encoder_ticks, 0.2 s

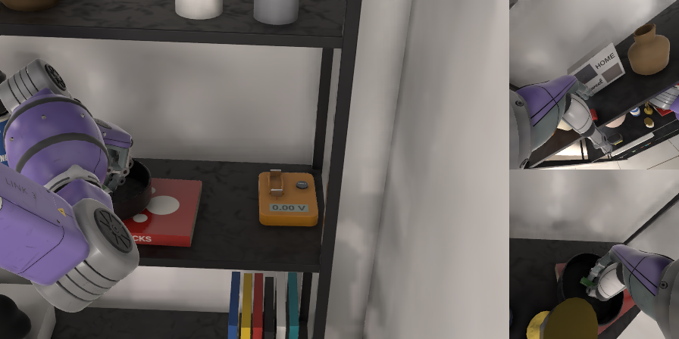R joints 45 33 -25 99 6 -92 68, 529 -302 47, 1 2 -100, 69 -72 -1, 9, tips 15 33 124, 23 57 125, 6 57 125, -10 41 58. L joints 135 13 -79 108 80 -102 93, 415 -65 406, 0 0 -100, -100 0 0, 96, tips 15 12 123, 21 -106 124, 4 -106 125, -13 -107 122. Torso joints 472. Camera -465 -531 707, 85 0 -53, 2 -100 3
2558,2425,1763,3175,2117,1000,2820,9,15,33,124,23,57,125,6,57,125,-10,41,58,3581,2195,1151,3282,2960,891,3110,96,15,12,123,21,-106,124,4,-106,125,-13,-107,122,472

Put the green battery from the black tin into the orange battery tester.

2571,2428,1771,3194,2127,973,2810,0,16,44,121,22,51,123,6,52,123,-10,42,57,3581,2195,1151,3282,2960,892,3110,96,15,12,123,21,-106,124,4,-106,125,-13,-107,122,472
